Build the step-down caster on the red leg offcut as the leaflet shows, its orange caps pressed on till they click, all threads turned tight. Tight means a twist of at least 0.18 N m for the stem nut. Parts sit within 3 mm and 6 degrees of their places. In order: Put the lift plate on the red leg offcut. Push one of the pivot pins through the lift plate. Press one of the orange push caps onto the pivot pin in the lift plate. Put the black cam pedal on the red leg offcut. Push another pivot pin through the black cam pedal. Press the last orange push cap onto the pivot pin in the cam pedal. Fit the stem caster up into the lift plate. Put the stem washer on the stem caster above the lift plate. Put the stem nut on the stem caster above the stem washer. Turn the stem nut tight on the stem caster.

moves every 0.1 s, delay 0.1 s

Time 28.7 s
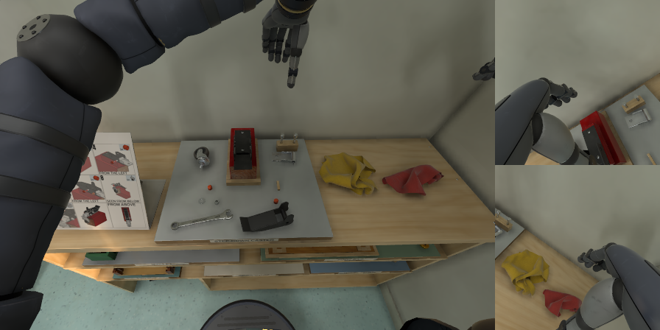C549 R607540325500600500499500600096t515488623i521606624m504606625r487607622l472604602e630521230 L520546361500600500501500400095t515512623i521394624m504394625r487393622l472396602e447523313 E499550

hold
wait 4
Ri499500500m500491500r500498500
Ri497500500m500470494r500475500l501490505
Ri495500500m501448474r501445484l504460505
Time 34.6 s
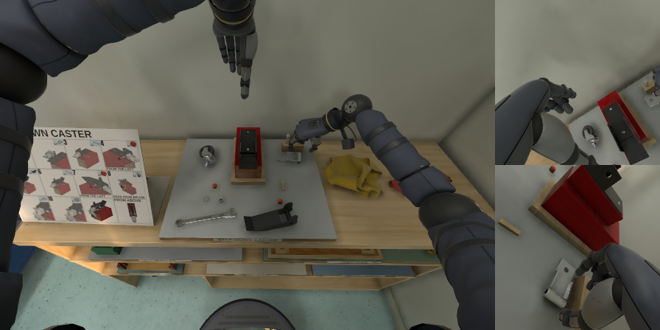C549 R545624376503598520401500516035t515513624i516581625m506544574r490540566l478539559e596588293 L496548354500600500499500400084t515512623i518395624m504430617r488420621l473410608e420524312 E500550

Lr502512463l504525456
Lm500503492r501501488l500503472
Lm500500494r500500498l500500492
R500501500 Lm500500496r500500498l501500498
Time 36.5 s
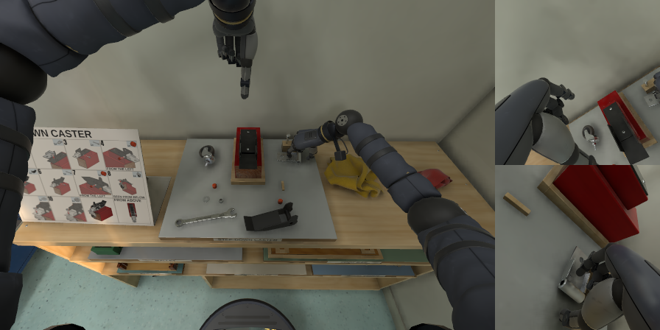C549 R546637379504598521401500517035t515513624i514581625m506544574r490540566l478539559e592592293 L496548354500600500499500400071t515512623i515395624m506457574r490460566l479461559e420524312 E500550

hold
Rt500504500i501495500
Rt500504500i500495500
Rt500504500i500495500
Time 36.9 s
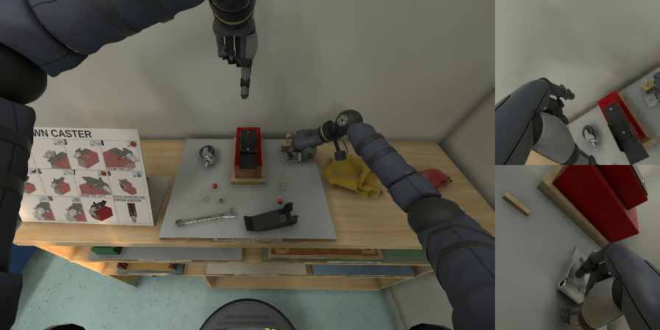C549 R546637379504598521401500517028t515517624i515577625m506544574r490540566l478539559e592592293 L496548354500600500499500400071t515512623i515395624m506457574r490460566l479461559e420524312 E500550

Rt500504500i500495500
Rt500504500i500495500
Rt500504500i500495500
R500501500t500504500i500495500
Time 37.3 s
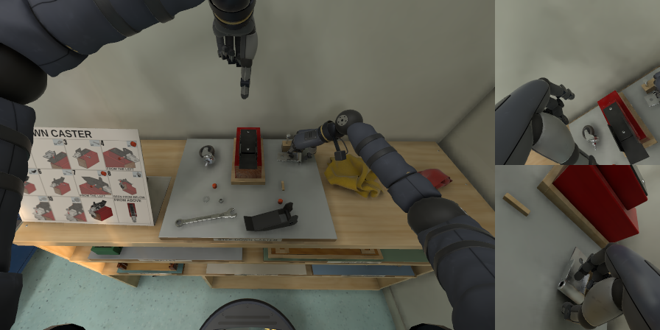C549 R546637379504598521401500517022t515522625i515573625m506544574r490540566l478539559e592592293 L496548354500600500499500400071t515512623i515395624m506457574r490460566l479461559e420524312 E500550

Rt500504500i500495500
Rt499505500i500494500
Rt499505500i500494500
Rt500505500i501493500
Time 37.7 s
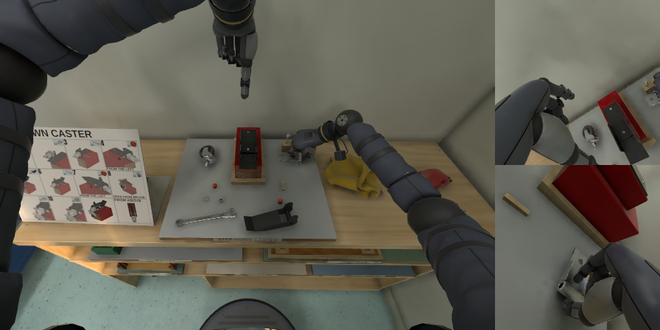C549 R546637379504598521401500517014t515527625i515568626m506544574r490540566l478539559e592592293 L496548354500600500499500400071t515512623i515395624m506457574r490460566l479461559e420524312 E500550

Rt500505500i501493500
Rt500500499i501492500
Ri501492499
Ri501492499
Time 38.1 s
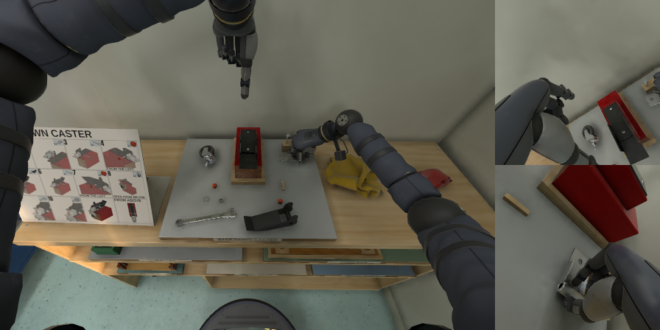C549 R546637379504598521401500517008t515530625i515562626m506544574r490540566l478539559e592592293 L496548354500600500499500400071t515512623i515395624m506457574r490460566l479461559e420524312 E500550

Ri501493499
Rt501500500i501494499
Rt501506499i501494498m500500499r500500499
Rt501514496i502489495m500500497r500500497l501500498
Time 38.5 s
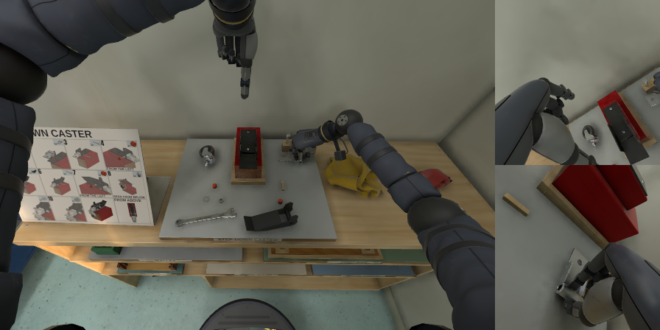C549 R546637379504598521401500517006t515528624i516554626m506544574r490540566l478539559e592592293 L496548354500600500499500400071t515512623i515395624m506457574r490460566l479461559e420524312 E500550

R500500499t502521494i503484493
R500492499t502519494i503484493m500500497r500500497l501500497
R500482497500499500500t502519495m500500497r500500497
R500477492500489501500t502514496m500500497r500500497l500500498
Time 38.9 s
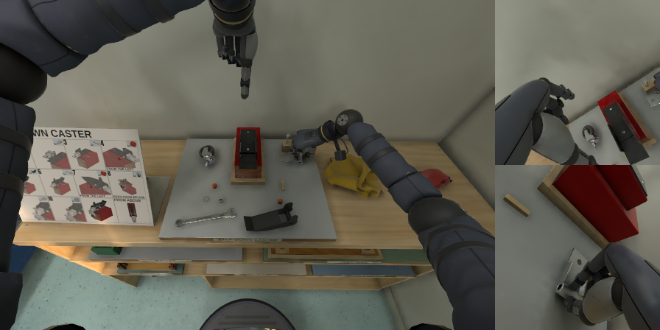C549 R546636378504598521401500517000t515533623i517551625m506544571r490540563l479540557e592591293 L496548354500600500499500400071t515512623i515395624m506457574r490460566l479461559e420524312 E500550

R502478486499478501500i502490496m500500497r500500497l500500498
R503484483499472500500t500497502i499505502m500500505r500500504l500499504
R503490481499469500500t500500502i499503502
R503495480499468500500t500501502l500500504
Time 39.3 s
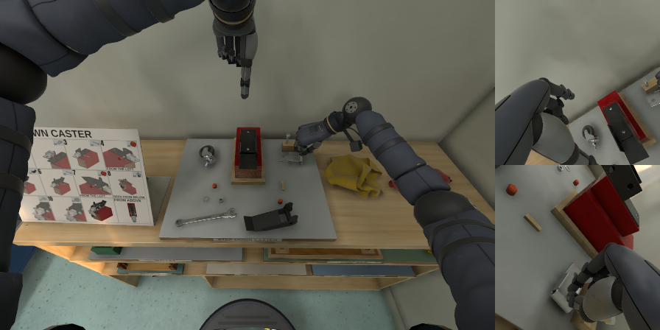C549 R547627373498598521401500490000t515537623i519548624m506544569r490540561l479539556e594587295 L496548354500600500499500400071t515512623i515395624m506457574r490460566l479461559e420524312 E500550

R503497481499468500500t500504500
R502499486499475500500t500506500e495491509
Rt500504499i500497499
Rt501510496i501490496m500500498r500501499l500500498
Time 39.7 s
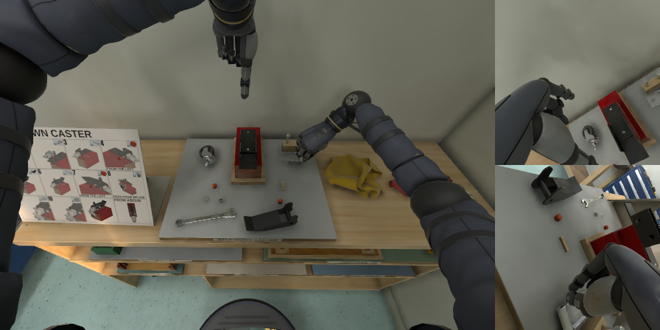C549 R548626366490598518413500451000t515538625i517551626m506544574r490540566l479539560e592584298 L496548354500600500499500400071t515512623i515395624m506457574r490460566l479461559e420524312 E500550

R500500500500500500500t501509497i501492498m500500497r500500498l501500498
Rt501504499i501498500m500499500r500500498
Rt500488503i500513503m499499516
Rt500473503i501537503m498516540r500500501
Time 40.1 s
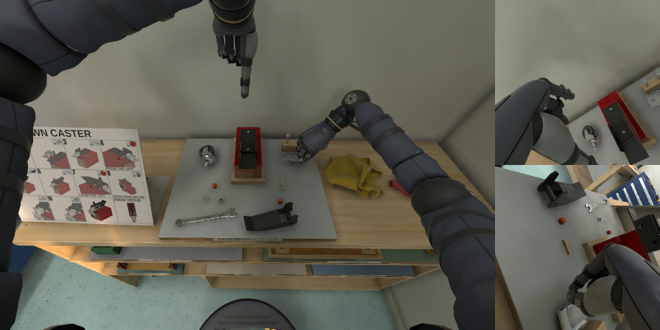C549 R548625365489598517416500446000t515540624i517551626m506544572r490540564l479539558e592583299 L496548354500600500499500400071t515512623i515395624m506457574r490460566l479461559e420523312 E500550

Rt501460501i503550498m499548548l500500501
Rt501463498i505535497m501560533r500500502l500500502
Rt500473496i506516497
Ri504510497m501520500
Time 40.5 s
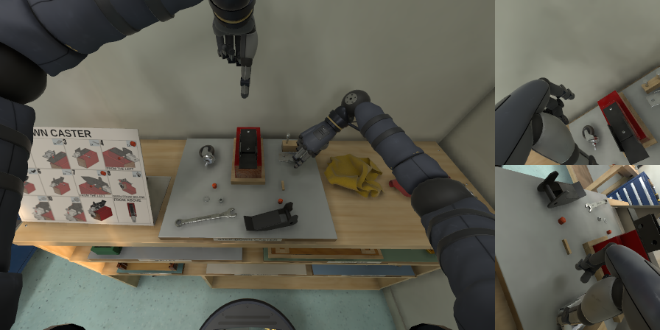C549 R548625365489598517416500446074t516502627i520596627m505585625r490540565l479539559e592583299 L496548354500600500499500400071t515512623i515395624m506457574r490460566l479461559e420523312 E500550

Rm500507499
hold
hold
R498500501499507500500t500507501i500499500m500496500
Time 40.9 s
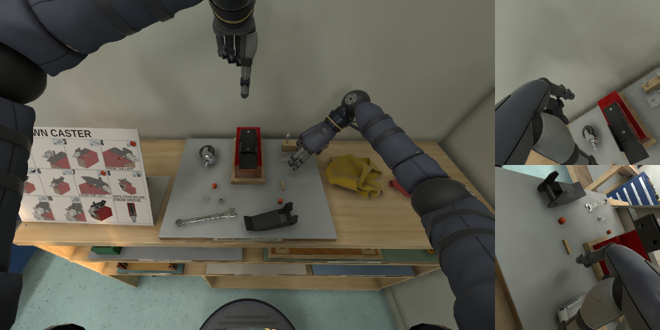C549 R548625365489598517416500446096t515489623i523602625m506606625r490540566l479539560e592583299 L496548354500600500499500400071t515512623i515395624m506457574r490460566l479461559e420523312 E500550

R496500501498516501500t500516501i500490500m500487500
R495500502497526502500t500515501
R495500503497534502500t500512500i501494499m500488500
R495500502497538502500t500505500i501492499m500488500
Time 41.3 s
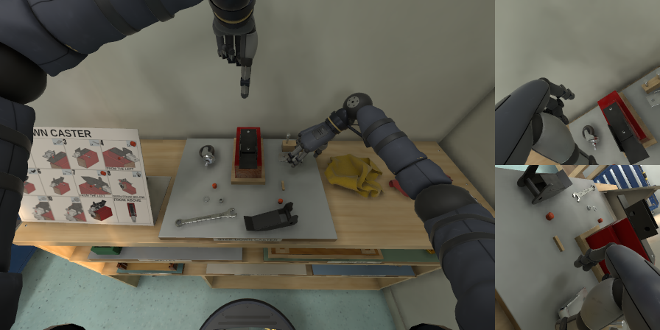C549 R546626366491598516406497467077t515502625i523592626m506595625r490540566l479539560e594586295 L496548354500600500499500400071t515512623i515395624m506457574r490460566l479461559e420523312 E500550

R495500502496539502500t500507500i500490500m500489500
R495500503496540502500i500496500m500495500
R494500503496541503500i500496500m500497500
R495500503496541503500t500504500i500498500m500498500
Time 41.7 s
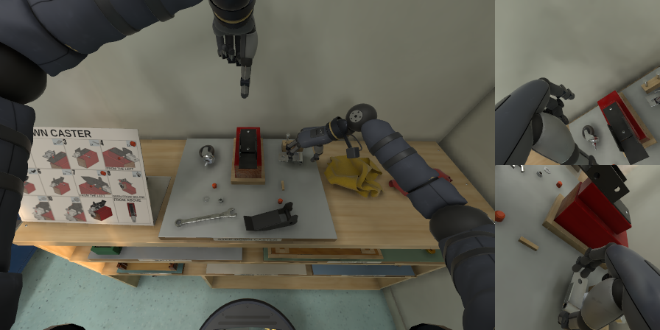C549 R544626367498599514403495524058t515510625i524584626m506583625r490540566l479539560e601591287 L496548354500600500499500400071t515512623i515395624m506457574r490460566l479461559e420523312 E500550

R495500502496540503500t500501500
R495500502497540502500t500504500i500498500m500497500
R494501503497541502500t500499500i500499500m501500500
R494501504496541502500
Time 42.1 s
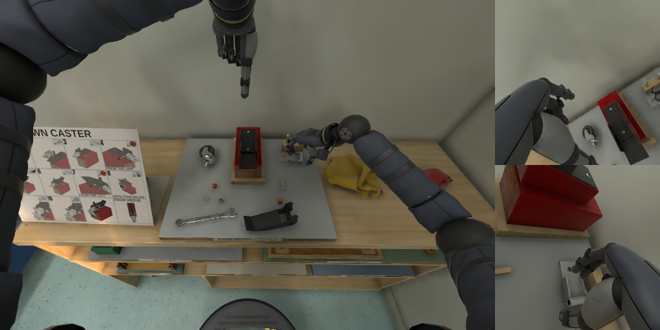C549 R543626368501600509429494570054t515513625i524582626m506581625r490540566l479539560e602594282 L496548354500600500499500400071t515512623i515395624m506457574r490460566l479461559e420523312 E500550

R495501504496541502500m500501500
R495500504497539502500
R495500503497536502500
R496500502498528501500
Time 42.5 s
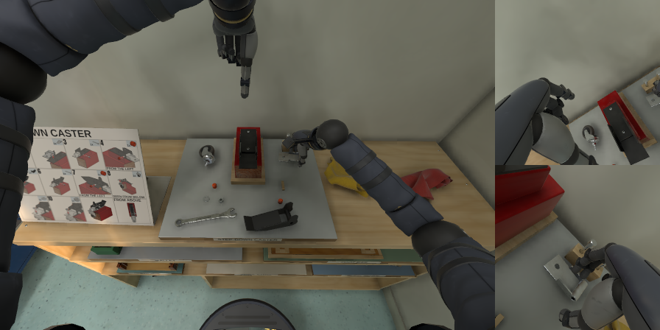C549 R540626369501600503488497599054t515512625i524581626m506581625r490540566l479539560e593600285 L496548354500600500499500400071t515512623i515395624m506457574r490460566l479461559e420523312 E500550

R497500502499519500500
R498501501499510500500
hold
hold
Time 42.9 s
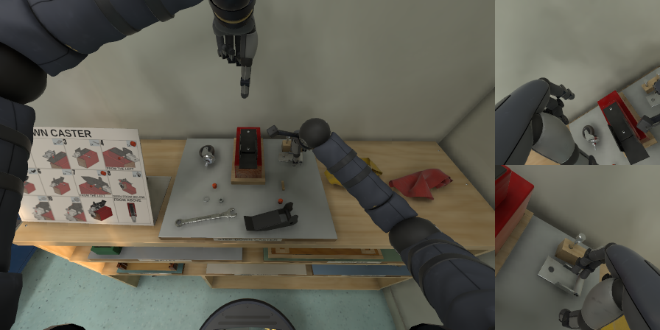C549 R539626370500600501519500598054t515512625i524581626m506581625r490540566l479539560e585603288 L496548354500600500499500400071t515512623i515395624m506457574r490460566l479461559e420523312 E500550

hold
R501508501500498500500
R501516501500496500500
R501520500
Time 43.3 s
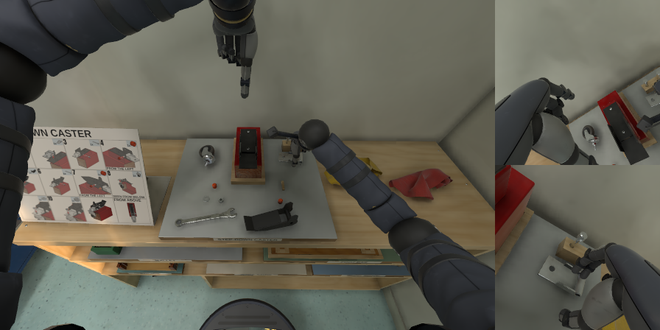C549 R539628370500600500518500598054t515512625i524581626m506581625r490540566l479539560e585603287 L496548354500600500499500400071t515512623i515395624m506457574r490460566l479461559e420523312 E500550

R501519500500498499500
R500516500
R499511499
R499505497
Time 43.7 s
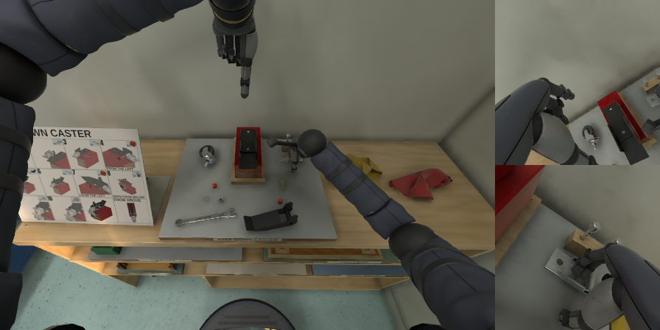C549 R539636371501600500515500599054t515512625i524581626m506581625r490540566l479539560e585605285 L496548354500600500499500400071t515512623i515395624m506457574r490460566l479461559e420523312 E500550

R499501494
R499500490e506500496
R499500487
R499500486
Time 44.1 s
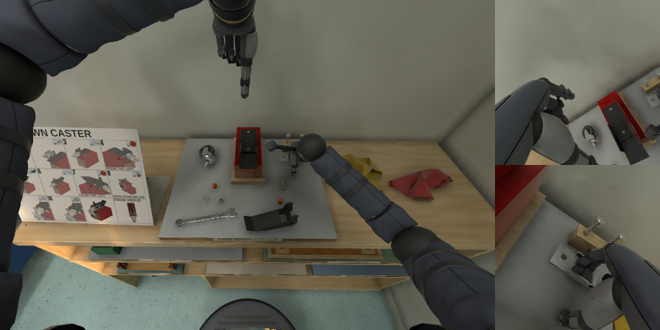C549 R539637368501600500515500599054t515512625i524581626m506581625r490540566l479539560e587606283 L496548354500600500499500400071t515512623i515395624m506457574r490460566l479461559e420523312 E500550

R498500485
R498500486
R498499489
R499494495
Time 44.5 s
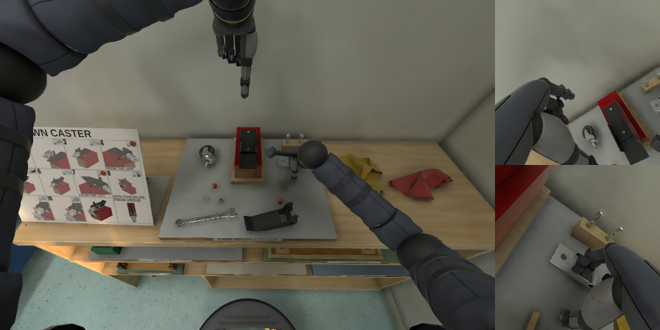C549 R538637362501600501515499599055t515512625i524582626m506582625r490540566l479539560e589607280 L496548354500600500499500400071t515512623i515395624m506457574r490460566l479461559e420523312 E500550

R500488501
R500480512
R500476521
R501476526
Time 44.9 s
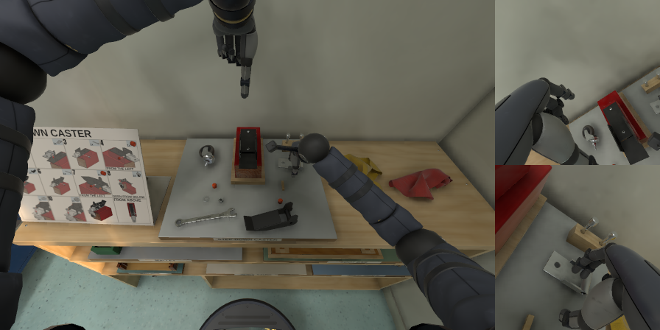C549 R538631364501600500515500599054t515512625i524581626m506581625r490540566l479539560e588606282 L496548354500600500499500400071t515512623i515395624m506457574r490460566l479461559e420523312 E500550

R501481525
R501489516
hold
hold
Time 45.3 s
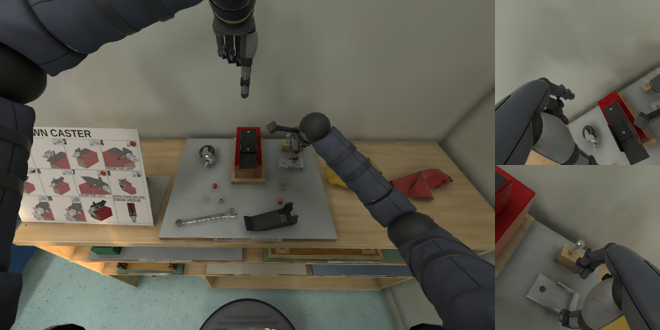C549 R538624372501600500515500599054t515512625i524581626m506581625r490540566l479539560e585601290 L496548354500600500499500400071t515512623i515395624m506457574r490460566l479461559e420523312 E500550

hold
R500510500500500501500
R501521500
R501526500
